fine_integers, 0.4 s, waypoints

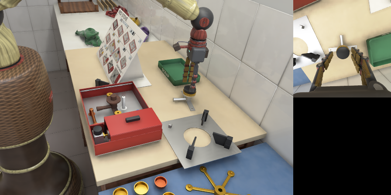R 817 -104 98, 0 0 -100, 7 100 0, 68. Base. Camera 474 -925 632, 15 80 -58, 99 -15 5
81723,-10368,9836,1022,31381,-22,6751,0,0,0

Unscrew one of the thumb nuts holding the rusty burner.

74792,-12915,12515,11991,29065,6,3456,23,13,1
